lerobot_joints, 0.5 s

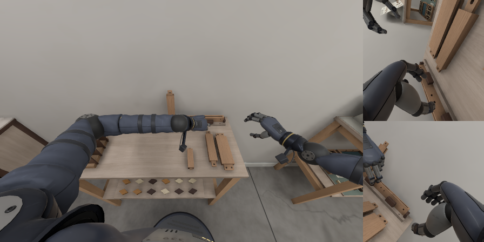R joints 90 72 -119 111 -83 -15 164, 561 -225 171, 51 39 -76, 60 47 65, 57, tips 15 11 125, 21 83 126, 4 83 125, -12 84 122, -28 86 109. L joints 65 33 -86 107 27 -50 -2, 572 22 105, 64 17 -75, -22 97 3, 56, tips 15 -11 125, 24 -82 126, 6 -82 126, -10 -40 65, -22 -39 58. Torso joints 766. Base. Head 12 47. Camera 128 17 617, 67 14 -73, 21 -98 0
{"right_j1.pos": 89.7, "right_j2.pos": 71.6, "right_j3.pos": -118.7, "right_j4.pos": 111.1, "right_j5.pos": -83.5, "right_j6.pos": -14.8, "right_j7.pos": 163.6, "right_grip.pos": 60, "right_thumb_x.pos": 15.4, "right_thumb_y.pos": 10.7, "right_thumb_z.pos": 124.7, "right_index_x.pos": 20.7, "right_index_y.pos": 83.0, "right_index_z.pos": 125.7, "right_middle_x.pos": 4.0, "right_middle_y.pos": 82.8, "right_middle_z.pos": 125.2, "right_ring_x.pos": -12.3, "right_ring_y.pos": 83.6, "right_ring_z.pos": 122.0, "right_little_x.pos": -27.8, "right_little_y.pos": 85.8, "right_little_z.pos": 109.4, "left_j1.pos": 65.3, "left_j2.pos": 32.7, "left_j3.pos": -85.8, "left_j4.pos": 107.0, "left_j5.pos": 27.1, "left_j6.pos": -50.1, "left_j7.pos": -1.9, "left_grip.pos": 58, "left_thumb_x.pos": 15.4, "left_thumb_y.pos": -11.4, "left_thumb_z.pos": 124.7, "left_index_x.pos": 23.7, "left_index_y.pos": -82.0, "left_index_z.pos": 125.6, "left_middle_x.pos": 6.0, "left_middle_y.pos": -82.4, "left_middle_z.pos": 125.7, "left_ring_x.pos": -10.1, "left_ring_y.pos": -40.2, "left_ring_z.pos": 64.5, "left_little_x.pos": -21.7, "left_little_y.pos": -39.4, "left_little_z.pos": 57.6, "t1.pos": 765.8, "forward.pos": 0.0, "left.pos": 0.0, "turn_left.pos": 0.0, "pan.pos": 12.0, "tilt.pos": 47.0}

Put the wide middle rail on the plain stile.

{"right_j1.pos": 89.7, "right_j2.pos": 71.7, "right_j3.pos": -118.7, "right_j4.pos": 111.1, "right_j5.pos": -83.3, "right_j6.pos": -14.9, "right_j7.pos": 163.4, "right_grip.pos": 60, "right_thumb_x.pos": 15.4, "right_thumb_y.pos": 10.8, "right_thumb_z.pos": 124.7, "right_index_x.pos": 20.7, "right_index_y.pos": 83.2, "right_index_z.pos": 125.7, "right_middle_x.pos": 4.0, "right_middle_y.pos": 83.7, "right_middle_z.pos": 125.2, "right_ring_x.pos": -12.2, "right_ring_y.pos": 83.8, "right_ring_z.pos": 122.0, "right_little_x.pos": -27.9, "right_little_y.pos": 85.8, "right_little_z.pos": 109.4, "left_j1.pos": 67.4, "left_j2.pos": 12.3, "left_j3.pos": -83.0, "left_j4.pos": 81.1, "left_j5.pos": 68.9, "left_j6.pos": -51.5, "left_j7.pos": -12.8, "left_grip.pos": 58, "left_thumb_x.pos": 15.2, "left_thumb_y.pos": -10.8, "left_thumb_z.pos": 124.7, "left_index_x.pos": 23.7, "left_index_y.pos": -82.2, "left_index_z.pos": 125.7, "left_middle_x.pos": 6.0, "left_middle_y.pos": -82.5, "left_middle_z.pos": 125.6, "left_ring_x.pos": -10.0, "left_ring_y.pos": -40.2, "left_ring_z.pos": 65.3, "left_little_x.pos": -20.8, "left_little_y.pos": -39.4, "left_little_z.pos": 59.0, "t1.pos": 765.8, "forward.pos": 0.0, "left.pos": 0.0, "turn_left.pos": 0.0, "pan.pos": 12.1, "tilt.pos": 47.0}
